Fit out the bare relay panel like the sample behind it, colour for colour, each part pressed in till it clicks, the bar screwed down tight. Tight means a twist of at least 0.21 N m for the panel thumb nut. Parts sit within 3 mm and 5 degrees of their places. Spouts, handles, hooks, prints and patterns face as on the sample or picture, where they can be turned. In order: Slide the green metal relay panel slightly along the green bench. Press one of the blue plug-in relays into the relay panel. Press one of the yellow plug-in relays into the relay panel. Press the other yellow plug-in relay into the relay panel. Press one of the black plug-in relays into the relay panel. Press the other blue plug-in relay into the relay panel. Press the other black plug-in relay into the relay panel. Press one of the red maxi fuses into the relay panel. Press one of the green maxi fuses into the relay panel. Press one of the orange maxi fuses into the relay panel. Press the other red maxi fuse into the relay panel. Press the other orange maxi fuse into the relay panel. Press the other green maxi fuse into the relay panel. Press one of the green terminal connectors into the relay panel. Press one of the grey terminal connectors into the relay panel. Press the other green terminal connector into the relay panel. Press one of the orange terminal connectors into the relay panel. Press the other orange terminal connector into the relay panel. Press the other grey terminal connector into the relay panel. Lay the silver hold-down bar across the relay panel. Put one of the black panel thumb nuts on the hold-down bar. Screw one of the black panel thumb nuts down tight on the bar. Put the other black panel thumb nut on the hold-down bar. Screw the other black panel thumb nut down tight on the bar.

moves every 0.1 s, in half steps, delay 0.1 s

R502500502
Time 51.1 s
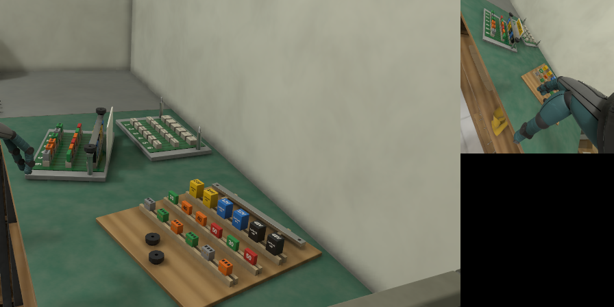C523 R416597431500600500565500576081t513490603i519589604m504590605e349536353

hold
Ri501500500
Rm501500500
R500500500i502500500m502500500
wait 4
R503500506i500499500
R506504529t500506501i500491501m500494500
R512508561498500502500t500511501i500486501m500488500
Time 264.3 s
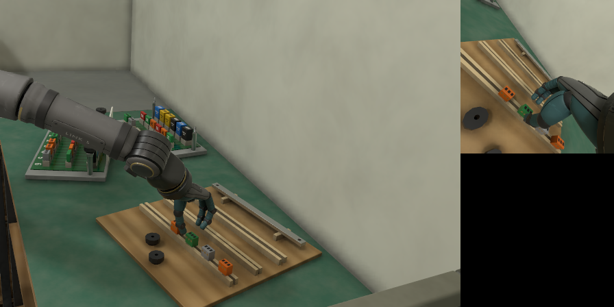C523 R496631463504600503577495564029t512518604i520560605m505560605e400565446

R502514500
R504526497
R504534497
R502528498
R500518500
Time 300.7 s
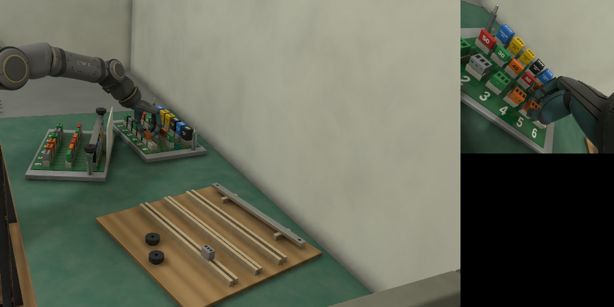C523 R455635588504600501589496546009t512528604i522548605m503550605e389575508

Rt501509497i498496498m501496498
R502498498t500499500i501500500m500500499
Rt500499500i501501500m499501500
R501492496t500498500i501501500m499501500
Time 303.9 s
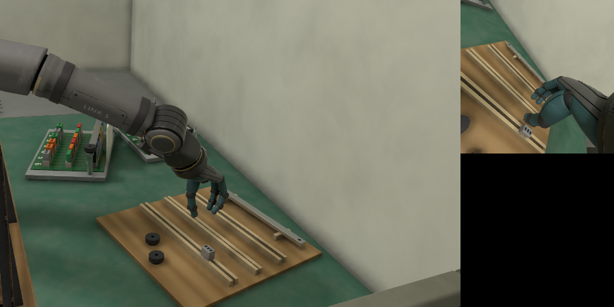C523 R502624458500600500577500563029t513518604i520560606m505560605e410556432

R511554471500498500500
R504528489
hold
hold
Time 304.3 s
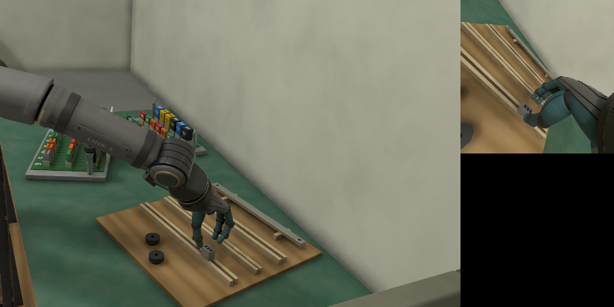C523 R504632452500600501577500564029t513518604i520560606m505560605e412560430

hold
hold
hold
R498500502
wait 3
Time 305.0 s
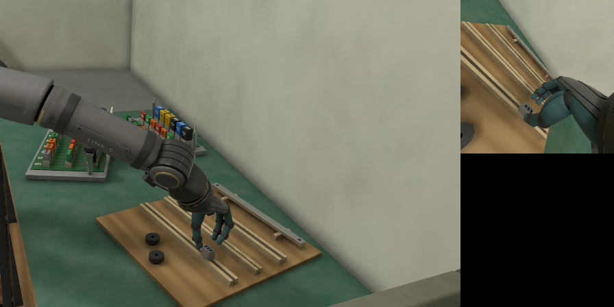C523 R504632453500600500577500564029t513518604i520560606m505560605e412560430

R500512502
R502524502
R502530500
R502526500
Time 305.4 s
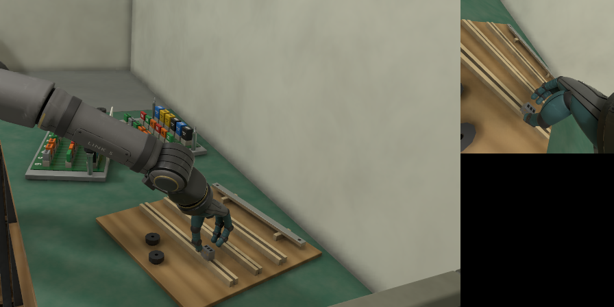C523 R504635453500600500577500564029t513518604i520560606m505560605e413562430

R500516500
hold
hold
Rt500503500i500495499m500497500
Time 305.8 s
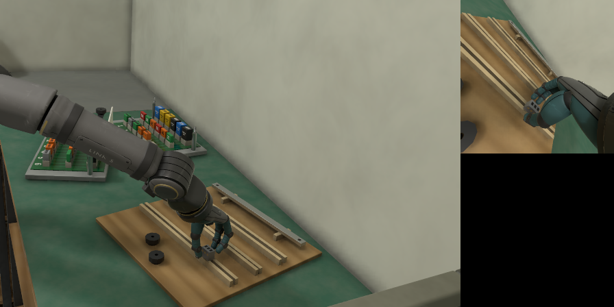C523 R504637453500600500577500564029t513518604i520560606m505560605e413562429

Rt500505500i500493499m500495500
Ri500494500m500495500
Rt500504500i500496500m500495500
Rt500504500i500496500m500495500
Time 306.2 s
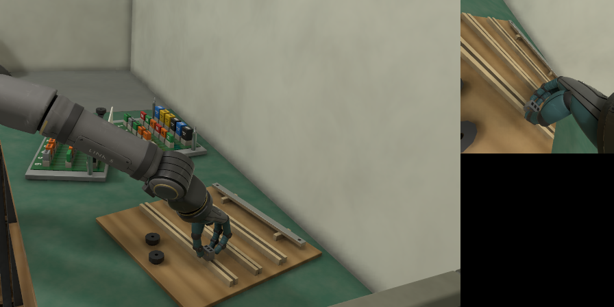C523 R504637453500600500577500564019t513523604i520554605m505555605e413562429

Ri500495500m500495500
R500500500t500504500i500495500m500495500
Rt500499500i499499500m500495500
Rt500503499i499499499m500499499
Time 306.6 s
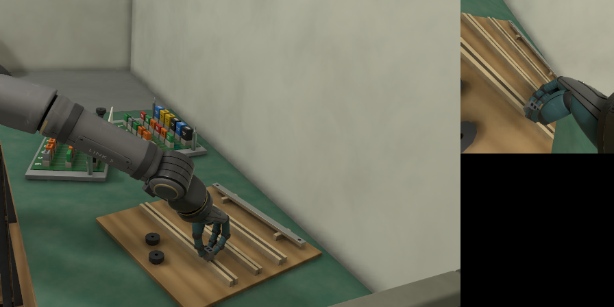C523 R505637453500600500577500564013t513525605i521550606m505550606e413562429

Rt501508498i499497499m500498498
Rt501512496i499495498m500497497
Rt501510497m500496498
Rt500510497i499494498m500495498
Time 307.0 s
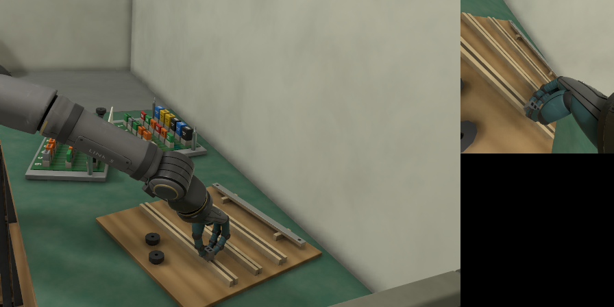C523 R504637453500600500577500564011t513527604i520550605m505551605e413563429

hold
hold
R499468504
R494436513
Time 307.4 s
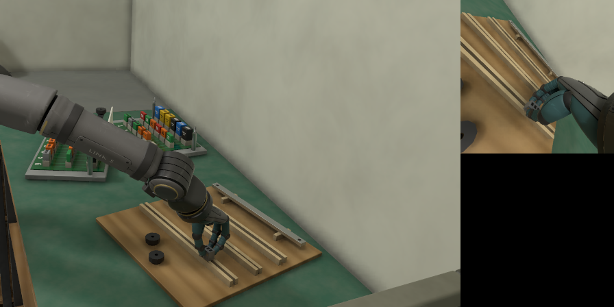C523 R504636453500600500577500564011t513527604i520550605m506550605e413562429

R486412543
R474416576
R463438607498502500500
R457464624
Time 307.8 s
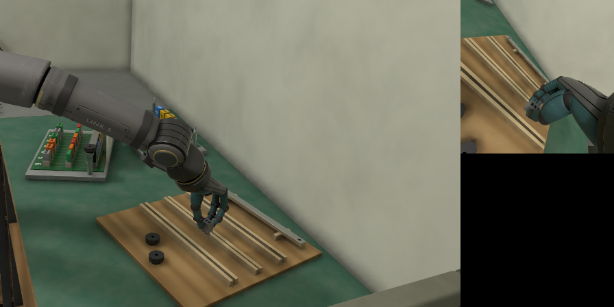C523 R501623463500600500577500564011t513527604i520550605m506550605e409552435

R454482631500504500500
R455492635
R454494633502504500500
R455494635500504500500
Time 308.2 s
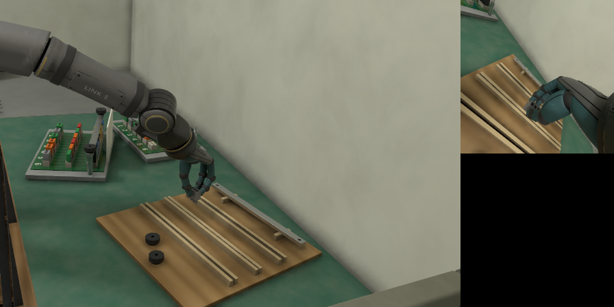C523 R493620486500600500578500562011t513527604i520550605m506550605e405545445

R454494633500506500500
R453492635
R453494635500504500500
R455492635500504500500
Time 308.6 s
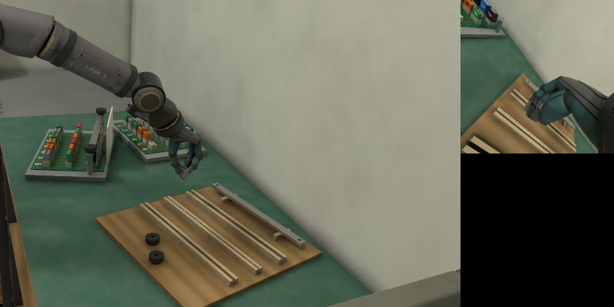C523 R485619509500600500580500560011t513527604i520550605m506550605e402542458

R455494635500506500500
R454494633
R452494633500506500500
R452494633
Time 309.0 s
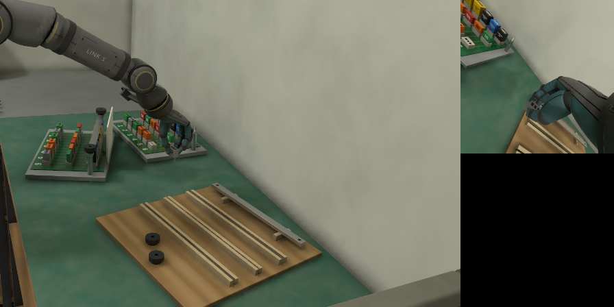C523 R477619532500600500582500558011t512527604i520550605m506550605e398542472

R453492635500504500500
R455494635502504500500
R455494635502504500500
R454496633502504500500
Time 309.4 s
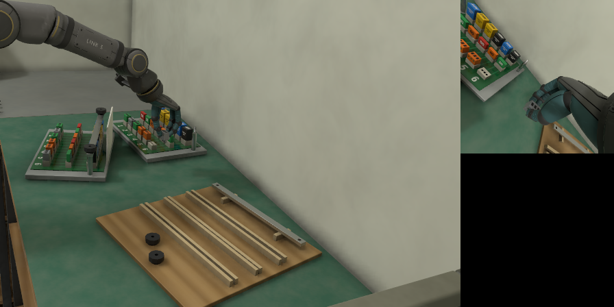C523 R469618555500600500583500555011t512527604i520550605m506550605e395548485

R454508631500504500500
R456526622
R467552596
R478566563502502498500
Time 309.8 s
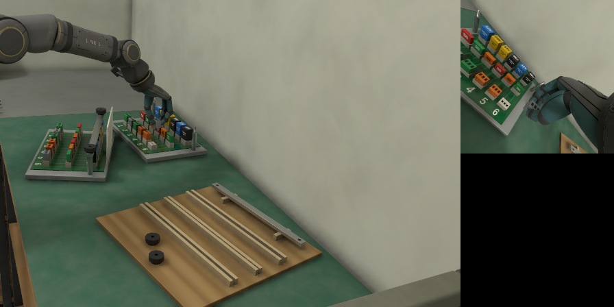C523 R461621576499600499584501554011t512527604i520550605m506550605e394560499

R492552530t502509497
R496528511
hold
hold
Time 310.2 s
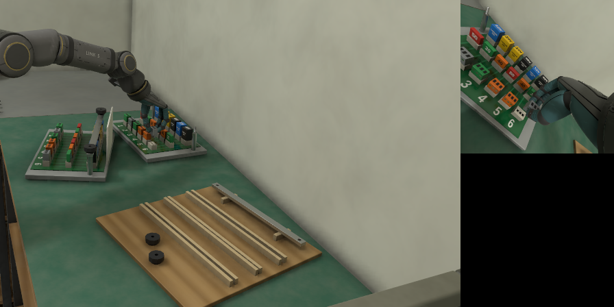C523 R460628580500600500585500553011t513527604i520550605m506550605e393565502

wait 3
R502498498
R501496496
hold
R501498496
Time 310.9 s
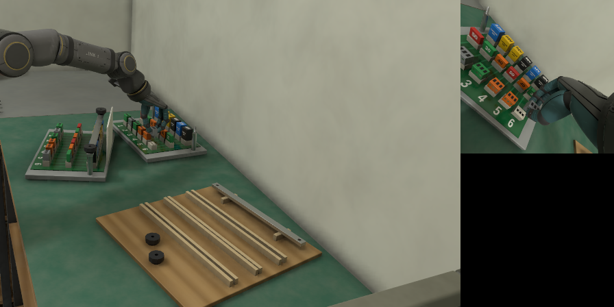C523 R460628580500600500585500553011t513527604i520550605m506550605e393565502

hold
hold
R500514500500502500500
R498528500500504500500
R496536501
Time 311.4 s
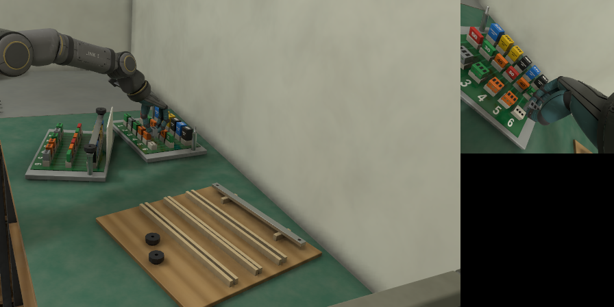C523 R460629580500600500585500553011t513527604i520550605m506550605e393566502

R498530500
R500518500
hold
hold
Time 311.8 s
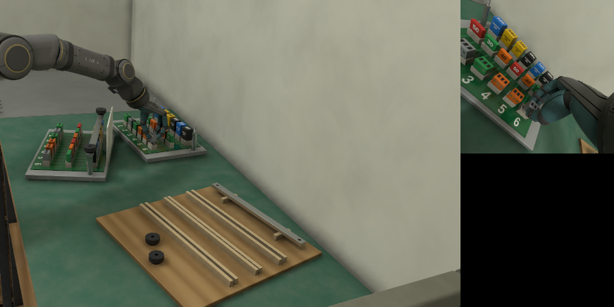C523 R460633580501600500585499552011t513527604i520550605m506550605e393567503

Rt500509498i499495499
hold
R501506496t501513497i499494498m499494498
R501510496t502523491i498489495m499489495
R501516496t503530486i497485494m499486493
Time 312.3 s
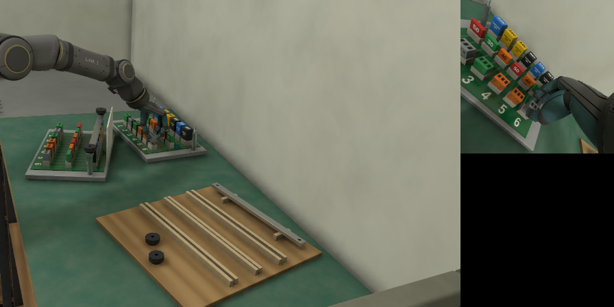C523 R460633580501600501585499552010t513527604i520549605m505550605e393567503

R502522498t504530485i497485494m499486493
R502528498m498485493
R502532498i498484493
R501536496498502502500t504529486m500485493
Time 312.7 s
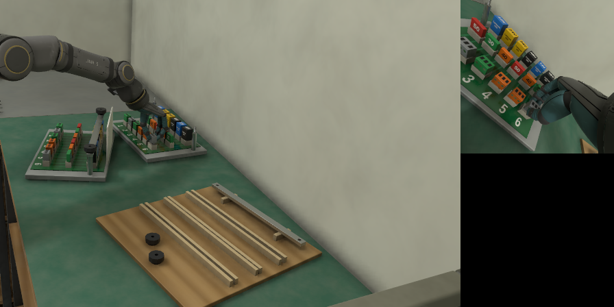C523 R460634581501600501585499552009t512528604i519549605m502550605e393568503

hold
hold
hold
R501516496
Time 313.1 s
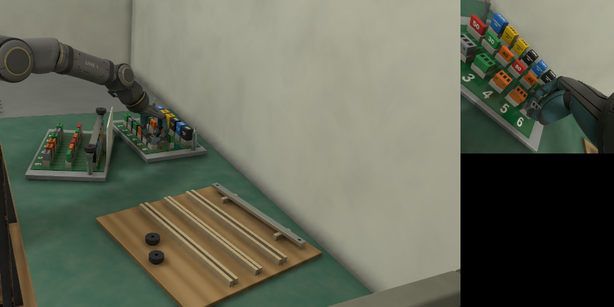C523 R460636581501600501586499551009t512528604i521548605m501549605e393569504

R501506496
R501500496
R501494496t503524490i497489495m503488494
R501496496t501508498i499496499m501496499
R501498496t500499500i500501500m499500500
